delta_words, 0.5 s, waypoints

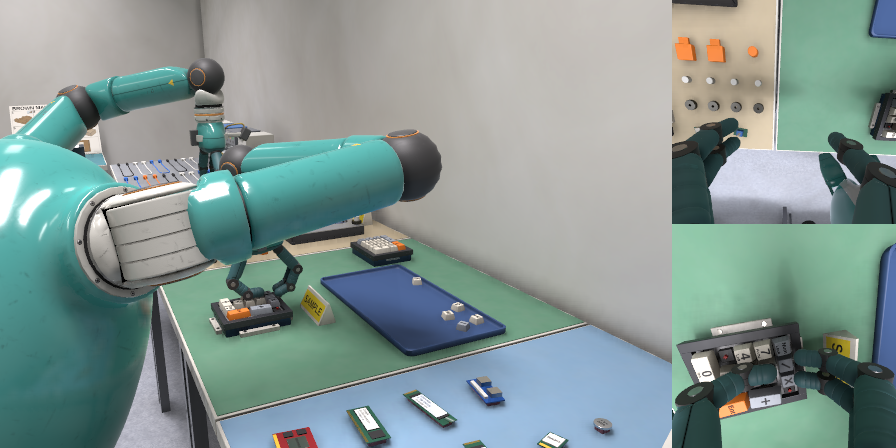R -127 384 947, 13 99 5, 94 -14 31, 15, tips 0 -15 125, 12 18 131, -12 17 130. L -256 245 1187, 1 100 0, 40 0 -92, 97, tips 0 58 145, 12 -57 146, -12 -57 147. Base. Camera 417, -1 26 97, 100 3 0

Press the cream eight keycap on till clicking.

R right 4 down 18 near 1 tipright 1 open 11t500488512i500500500m500500500 L right 1 away 1 tipaway 0 open 1t500501501i500500500m500499500 B500500500
